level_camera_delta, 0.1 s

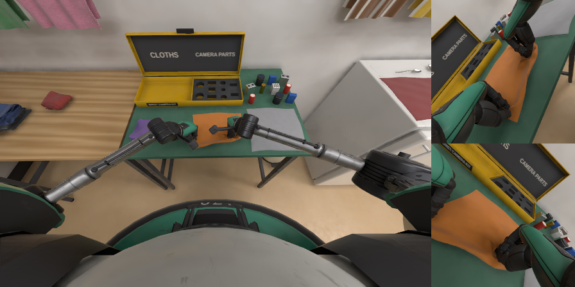R 71 549 361, 0 100 -1, -10 2 99, 0, tips 16 40 124, 22 47 125, 4 49 125, -13 47 122, -28 48 109. L -104 549 330, -1 100 -1, -47 -1 -88, 0, tips 18 -38 125, 22 -51 126, 2 -47 126, -12 -46 122, -28 -49 109. Base. Head 0 57. Camera 566, 0 87 50, 100 0 0

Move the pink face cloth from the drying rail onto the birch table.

R500500500t502526488i497486493m501493496r500500500l500500500 L500500500t500470486i496519492m502508496r500499500l500499500 B500500500 E501500
